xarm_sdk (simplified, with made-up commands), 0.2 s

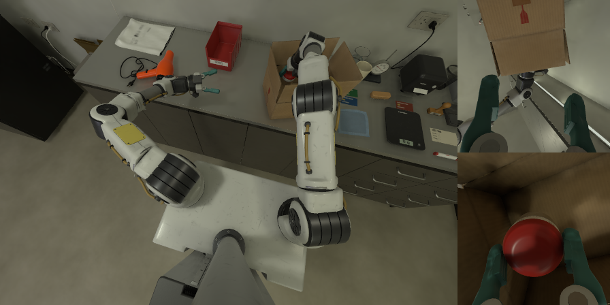R 673 -78 1028, 32 12 -94, 28 -96 -2, 60. L 541 230 1025, 43 -90 -7, 83 37 41, 72. Camera 0 18 1609, 37 10 -92, 27 -96 0
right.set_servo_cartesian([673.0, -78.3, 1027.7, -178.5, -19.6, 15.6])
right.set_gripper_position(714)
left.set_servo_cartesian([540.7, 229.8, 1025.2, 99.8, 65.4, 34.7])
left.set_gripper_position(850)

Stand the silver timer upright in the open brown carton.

right.set_servo_cartesian([672.0, -77.2, 1009.4, -179.3, -18.5, 15.9])
right.set_gripper_position(604)
left.set_servo_cartesian([540.6, 229.8, 1025.2, 99.8, 65.4, 34.6])
